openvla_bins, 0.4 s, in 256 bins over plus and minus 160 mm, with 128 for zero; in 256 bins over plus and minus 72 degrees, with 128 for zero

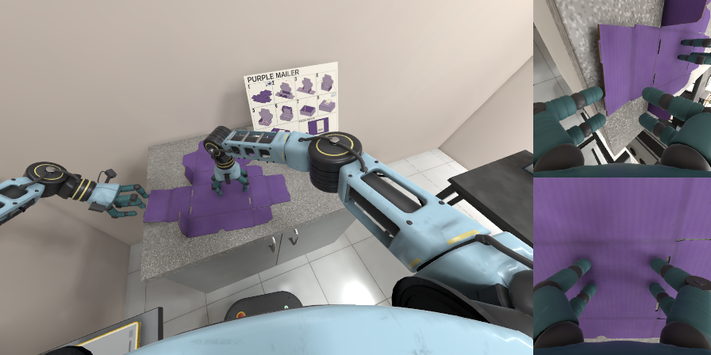R -130 37 666, 0 61 79, 98 -14 11, 72, tips 19 -46 129, 19 42 129, -19 45 129, -19 -44 129. L -402 93 581, 61 40 68, 77 -49 -41, 41, tips 19 29 113, 19 -29 113, -19 -28 112, -19 29 113. Base. Camera 563, 0 -61 -79

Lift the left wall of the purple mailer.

128 128 128 128 128 128 132 128 130 128 128 128 128 128 126 127 128 129 128 145 129 135 128 128 128 94 128 128 128 128 128 128 128 128 128 128 128 128 128 128 128
